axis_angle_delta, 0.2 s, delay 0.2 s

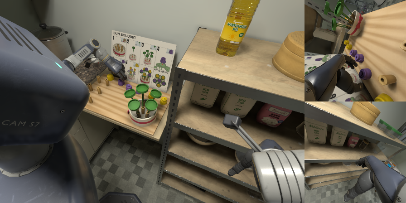R 422 -240 285, 9 14 -99, 98 -18 7, 96, tips 15 -12 123, 21 106 124, 4 106 125, -13 107 122, -28 104 102. L 491 538 72, 40 8 -91, -18 98 0, 54, tips 15 -12 124, 24 -81 125, 6 -81 126, -10 -40 66, -21 -39 60. Base. Camera 97 -196 699, 47 50 -72, 75 -66 3

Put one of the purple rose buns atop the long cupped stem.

right position: 0.0 0.0 0.0; rotation: 0.99 0.16 0.00 0.1; thumb: 0.0 0.0 0.0
left position: 0.1 -0.1 -2.5; gripper: 4.6; thumb: 0.0 -0.6 0.0; index: 0.0 0.3 0.0; middle: 0.0 0.3 0.0; ring: 0.0 0.0 0.0; little: 0.0 0.0 0.0
base: 0.0 0.0 0.0
